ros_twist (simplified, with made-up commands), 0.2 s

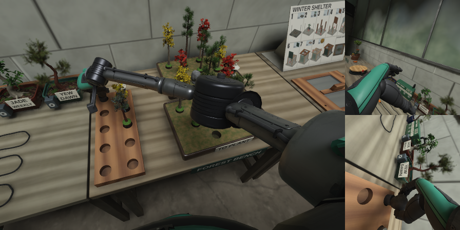R 652 105 929, 51 -24 -83, 44 90 0, 35, tips 15 16 124, 24 65 126, 6 66 125, -10 41 58, -22 41 53. L 287 496 1258, 86 -29 -43, -46 -79 -40, 96, tips 15 12 123, 21 -106 124, 4 -106 125, -13 -107 122, -28 -104 102. Base. Head -17 48. Camera 95 -23 1382, 60 -20 -78, -30 -95 1

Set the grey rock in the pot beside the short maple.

right_twist: {linear: {x: 0.000, y: 0.001, z: 0.108}, angular: {x: 0.00, y: 0.00, z: 0.00}}
right_gripper: {position: 0.020}
right_thumb: {thumb_x: 0.000, thumb_y: 0.000, thumb_z: 0.000}
right_index: {index_x: 0.000, index_y: 0.000, index_z: 0.000}
right_middle: {middle_x: 0.000, middle_y: 0.000, middle_z: 0.000}
right_ring: {ring_x: -0.005, ring_y: 0.004, ring_z: -0.007}
right_little: {little_x: -0.001, little_y: 0.005, little_z: -0.008}
left_twist: {linear: {x: 0.000, y: 0.000, z: 0.000}, angular: {x: 0.00, y: 0.00, z: 0.00}}
left_gripper: {position: 0.096}
left_thumb: {thumb_x: 0.000, thumb_y: 0.000, thumb_z: 0.000}
left_index: {index_x: 0.000, index_y: 0.000, index_z: 0.000}
left_middle: {middle_x: 0.000, middle_y: 0.000, middle_z: 0.000}
left_ring: {ring_x: 0.000, ring_y: 0.000, ring_z: 0.000}
left_little: {little_x: 0.000, little_y: 0.000, little_z: 0.000}
cmd_vel: {linear: {x: 0.000, y: 0.000}, angular: {z: 0.00}}
head: {pan: 0.00, tilt: 0.00}
